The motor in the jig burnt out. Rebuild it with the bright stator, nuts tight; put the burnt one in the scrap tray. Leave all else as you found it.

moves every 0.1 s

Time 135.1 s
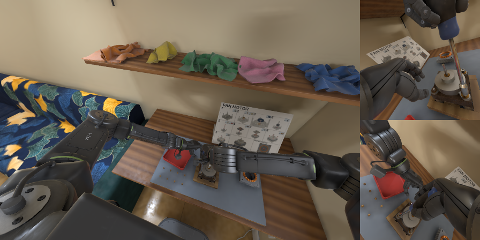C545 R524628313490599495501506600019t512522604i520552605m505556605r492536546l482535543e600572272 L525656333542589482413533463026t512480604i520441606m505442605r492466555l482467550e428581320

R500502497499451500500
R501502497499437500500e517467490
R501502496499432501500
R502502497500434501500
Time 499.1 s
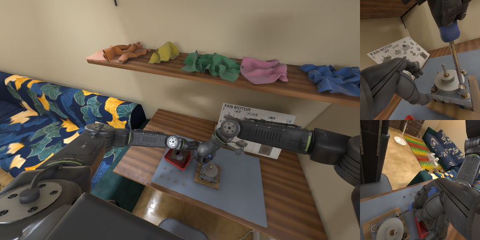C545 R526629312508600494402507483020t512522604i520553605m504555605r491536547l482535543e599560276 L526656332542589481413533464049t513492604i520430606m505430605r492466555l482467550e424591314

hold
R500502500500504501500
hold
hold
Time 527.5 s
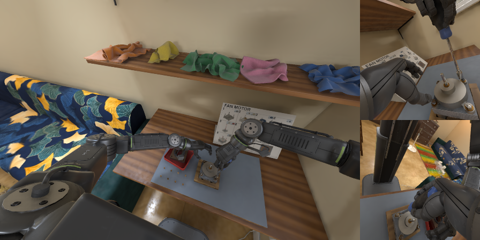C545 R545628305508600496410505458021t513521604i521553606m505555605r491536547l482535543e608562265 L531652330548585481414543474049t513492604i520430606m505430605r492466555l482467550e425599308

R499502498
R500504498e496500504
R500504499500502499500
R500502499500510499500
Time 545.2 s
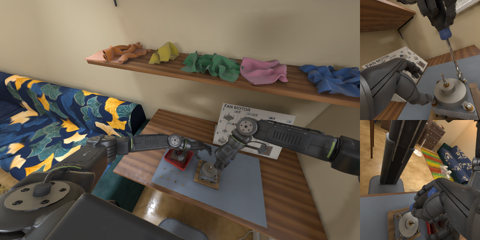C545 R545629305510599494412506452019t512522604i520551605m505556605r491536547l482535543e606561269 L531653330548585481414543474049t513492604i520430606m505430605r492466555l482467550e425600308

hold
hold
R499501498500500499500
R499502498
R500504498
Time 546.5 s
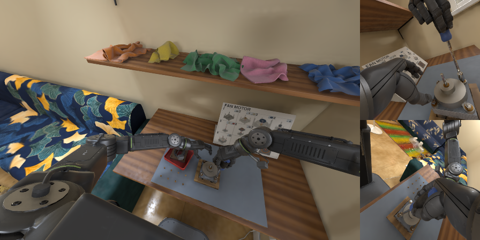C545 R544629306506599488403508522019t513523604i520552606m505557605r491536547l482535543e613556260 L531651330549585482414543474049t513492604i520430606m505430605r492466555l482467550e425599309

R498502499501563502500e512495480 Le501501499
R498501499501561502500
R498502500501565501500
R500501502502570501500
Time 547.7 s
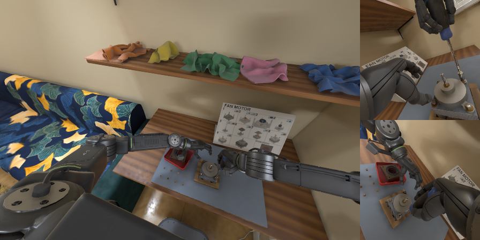C545 R543628306491599492483507598019t512522604i520552605m505556605r491536547l482535543e617564253 L531652330548585481414543474049t513492604i520430606m505430605r492466555l482467550e425600308

R500499496499436500500
R500497498500437501500e494461512 Le501501499
R501497500501439502500
R501497501501439502500e489495517
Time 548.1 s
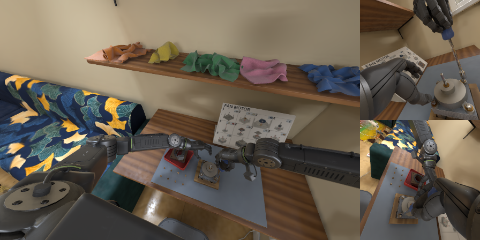C545 R544629305500599487423508564019t512522604i520552605m505556605r491536547l482535543e616553255 L531652330548585481414543474049t513492604i520430606m505430605r492466555l482467550e425600308

R500497500500436502500
R499498498499431502500e480517530
R499498498499429502500
R499498498499437502500
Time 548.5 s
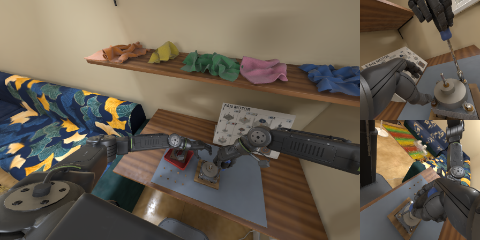C545 R545628305508599490400508496019t512522604i520552605m505556605r491536547l482535543e611557263 L531652330548586481414543474049t513492604i520430606m505430605r492466555l482467550e425600308

R499498499499450501500e476508528
R500499498499468500500
hold
R500499498
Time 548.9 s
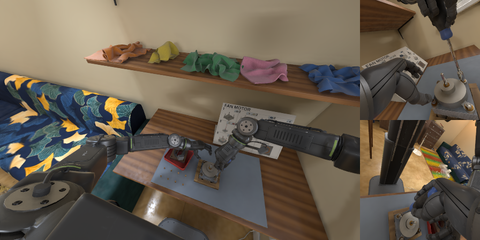C545 R545628305511599493412506453019t512522604i520552605m505556605r491536547l482535543e605559269 L531652330548585481414543474049t513492604i520430606m505430605r492466555l482467550e425600308

hold
hold
R500499499500500500500
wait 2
R499501498t501515495i499496499m500490496
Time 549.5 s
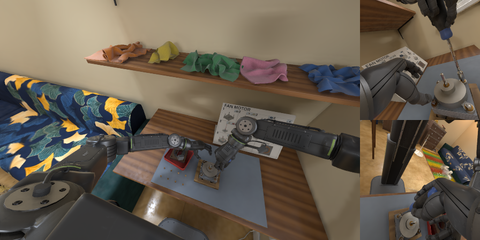C545 R545628305511599493413507451019t512522604i520552605m505556605r491536547l482535543e605559269 L531652330548585481414543474049t513492604i520430606m505430605r492466555l482467550e425600308

R499502498t502521493i499493498m500487495
R499504499
R500505499500503500500t502522492i499492497m500485494
R499504499501519500500i498493498
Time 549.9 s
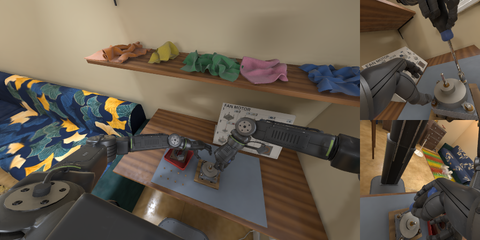C545 R544629305511599493413506452018t513523604i520550605m505556605r491536547l482535543e605560270 L531652330548585481414543474049t513492604i520430606m505430605r492466555l482467550e425600308

R499502499501538500500e517496481
R499502499501553500500
R500502500500560500500
R500502501500562500500e518482475
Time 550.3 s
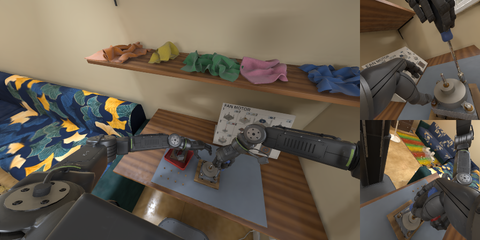C545 R544629305508599490400508498017t513523604i520551605m505556605r491536547l482535543e611558263 L531652330549585481414543474049t513492604i520430606m505430605r492466555l482467550e425600308

R500502501501560501500
R499502500501543502500
R499501499501524502500
hold
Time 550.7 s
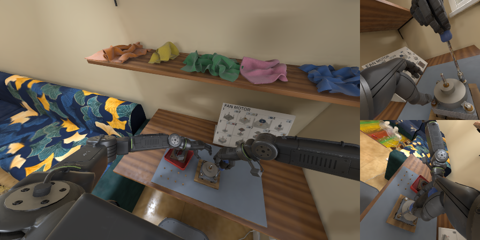C545 R544629306501599488413507549017t513523604i520550605m505556605r491536547l482535543e615552258 L531652330549585481414543474049t513492604i520430606m505430605r492466555l482467550e426600308

R500502499500503500500
hold
hold
hold
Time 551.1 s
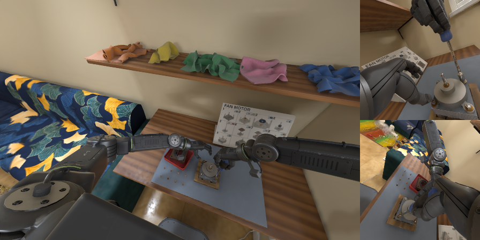C545 R544629306500599488414507551017t513523604i520550605m505556605r491536547l482535543e614551258 L531652330548585481414543474049t513492604i520430606m505430605r492466555l482467550e425600308

R500502499500516500500e501499498
R500502499500531500500e505507492
R499502499500543500500
R499502499501546500500
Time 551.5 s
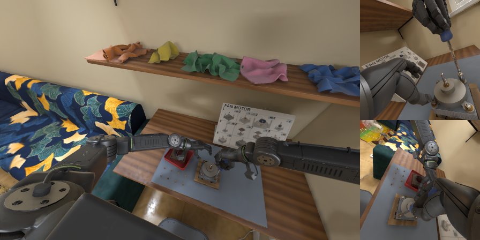C545 R543629306498599487430507571017t513523604i520550605m505556605r491536547l482535543e616552255 L531652330548585481414543474049t513492604i520430606m505430605r492466555l482467550e425600308

R500501500501535501500
R500501501501521501500
hold
hold
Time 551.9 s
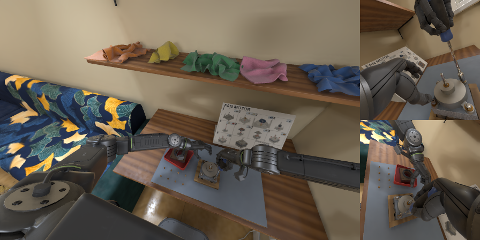C545 R543629306494599490454506589017t513523604i520550605m505556605r491536547l482535543e617557253 L531652330548586481414543474049t513492604i520430606m505430605r492466555l482467550e425600308

hold
Rt501522493i499494498
R500501499500508500500
R500501499500523500500
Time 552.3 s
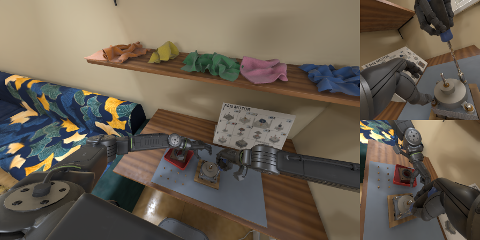C545 R543629306494599490456507590018t513523604i520550605m505556605r491536547l482535543e617558253 L531652330548585481414543474049t513492604i520430606m505430605r492466555l482467550e425600308

R500501500500537500500
R500499501501546500500e492523510
R500498501502541500500
R499498500502527500500
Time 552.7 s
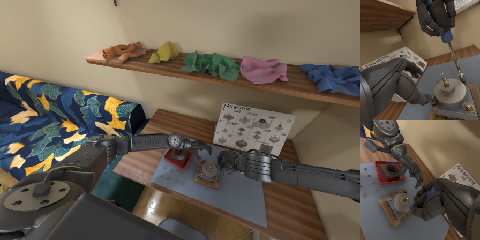C545 R543630307490599493497507600018t512523604i520550605m505556605r491536547l482535543e615565255 L531652330548585481414543474049t513492604i520430606m505430605r492466555l482467550e425600308

hold
hold
hold
hold
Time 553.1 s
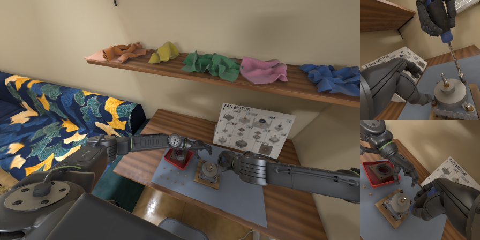C545 R543630307489599495508506599018t512523604i520550605m505556605r491536547l482535543e614567256 L531652330548585481414543474049t513492604i520430606m505430605r492466555l482467550e425600308

R500498499500494500500
R500498499500487500500
R500497499500484500500
R500496498500485500500
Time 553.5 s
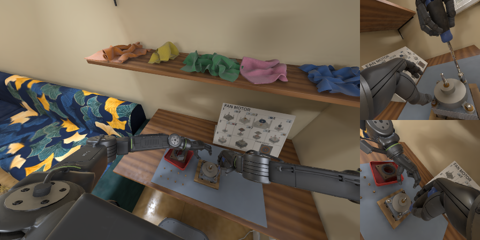C545 R543630307490599494496506600018t512523604i520550605m505556605r491536547l482535543e615565255 L531652330548585481414543474049t513492604i520430606m505430605r492466555l482467550e425600308

R499495498
R499494499500494500500
R499495498500489500500e503488498
R499496498500478500500
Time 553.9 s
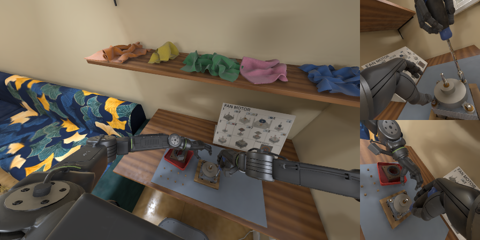C545 R543628306491599492485506599018t512523604i520550605m505556605r491536547l482535543e616563254 L531652330548585481414543474049t513492604i520430606m505430605r492466555l482467550e425600308

R500498497499462500500
R500499496499448500500
R500499497499441501500
R501498499500441501500
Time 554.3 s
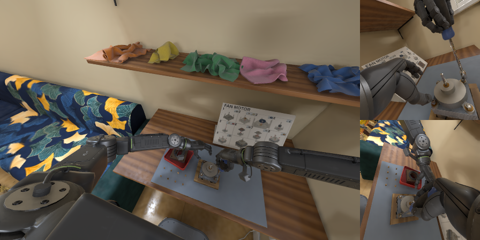C545 R543628305497599487441509580018t513523604i520550605m505556605r491536547l482535543e616555254 L531652330548586481414543474049t513492604i520430606m505430605r492466555l482467550e425600308

R501497502501440501500e493500513
R500497501501438502500
R499498498500441502500
R499498497500448503500
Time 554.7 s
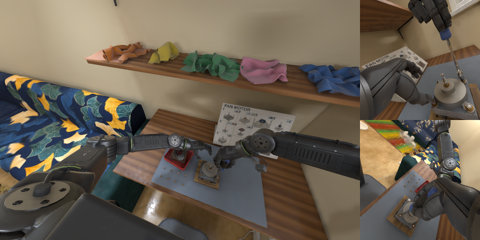C545 R544628305506599488402508519018t513523604i520550605m505556605r491536547l482535543e614556258 L531652330548585481414543474049t513492604i520430606m505430605r492466555l482467550e425600308

R499498498500464502500
R499498498500480501500t502522492i499495498m499485493
hold
hold
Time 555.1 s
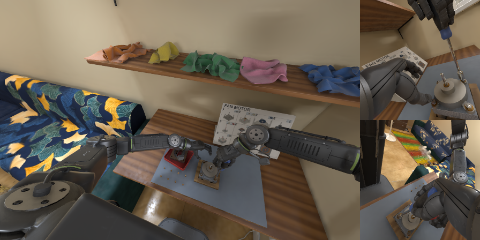C545 R544628305507599490400506495017t513523604i520550605m505556605r491536547l482535543e611560261 L531652330548585481414543474049t513492604i520430606m505430605r492466555l482467550e425600308

hold
hold
R500501500
R501503500e498498503
R501505499e497500504
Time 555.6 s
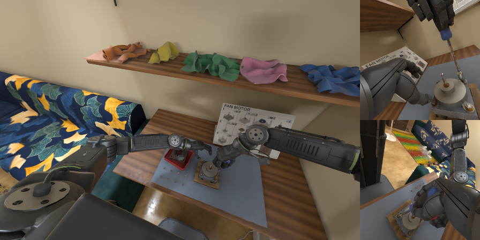C545 R544629305507599490400507495017t513523604i520550605m504556605r491536547l482535543e611560262 L531652330548585481414543474049t513492604i520430606m505430605r492466555l482467550e425600308

R500506499
hold
hold
hold
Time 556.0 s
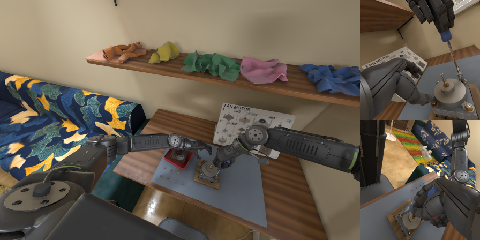C545 R544629305507599490400507495017t513523604i520550605m504555605r491536547l482535543e611559263 L531652330548585481414543474049t513492604i520430606m505430605r492466555l482467550e425600308

hold
R500503500500524499500
R499503500500544500500t500522492
R499502499500544501500
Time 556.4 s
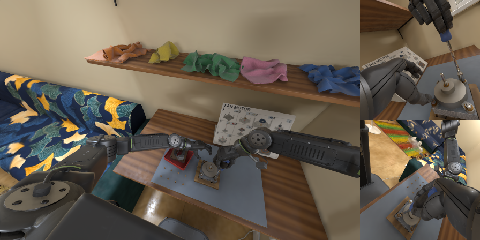C545 R544629306505599488403508522017t513523604i520550605m504556605r491536547l482535543e613558260 L531652330549585481414543474049t513492604i520430606m505430605r492466555l482467550e425600308

Re507492490
hold
hold
hold
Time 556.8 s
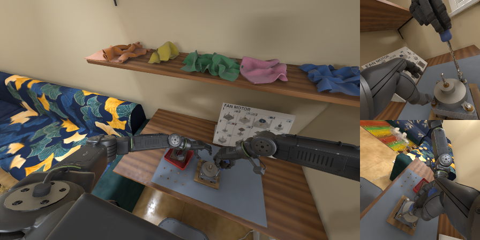C545 R544629306502599487407507537017t513523604i520550605m504556605r491536547l482535543e614555258 L531652330548585481414543474049t513492604i520430606m505430605r492466555l482467550e425600308

hold
R500502499500520499500
R499503499500539499500e507504488 Le501500500
R499502499501544500500e509514483
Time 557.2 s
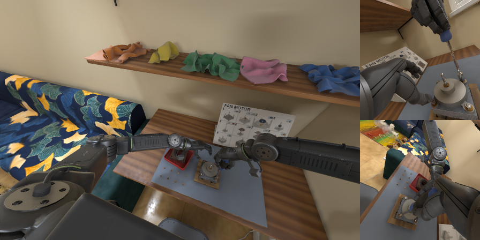C545 R544629306501599487419508557017t512523604i520550605m504556605r491536547l482535543e615554257 L531652330549585481414543474049t513492604i520430606m505430605r492466555l482467550e425600308

R499502499501531501500
R500502500501516501500
hold
hold
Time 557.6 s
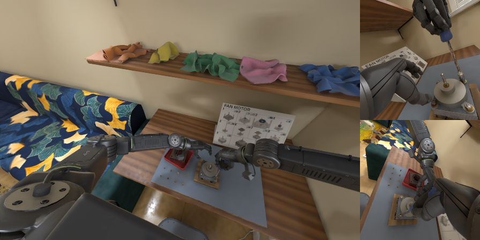C545 R543629306497599488431507572017t512523604i520550605m504556605r491536547l482535543e617558253 L531652330548585481414543474049t513492604i520430606m505430605r492466555l482467550e425600308

hold
hold
R500503498500524499500i499496499e503523491
R500502500500545500500
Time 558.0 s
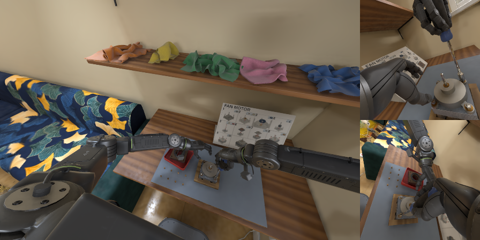C545 R543629306496599487440508579017t512524604i520550605m504556605r491536547l482535543e617559253 L531652330548585481414543474049t513492604i520430606m505430605r492466555l482467550e425600308

R501502501501545500500
R501501501502529501500
hold
hold
